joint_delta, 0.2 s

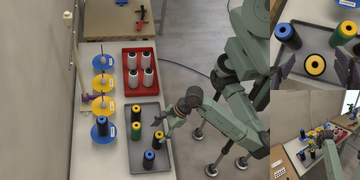R joints -98 87 57 132 91 94 -42, 603 212 156, 51 9 -86, 17 -99 0, 72. Torso joints 537. Camera 831 742 1249, -12 -57 -81, -98 18 2

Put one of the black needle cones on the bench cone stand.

R485468546527544481501500
